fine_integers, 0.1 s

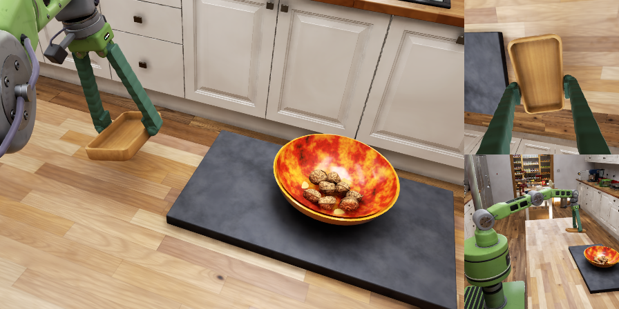R 823 281 123, 11 -19 -98, -13 97 -20, 95. Camera 229 -148 670, 71 24 -66, 35 -94 4
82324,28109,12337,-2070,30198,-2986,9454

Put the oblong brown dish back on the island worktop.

84815,30991,9283,-784,29383,-1163,8497
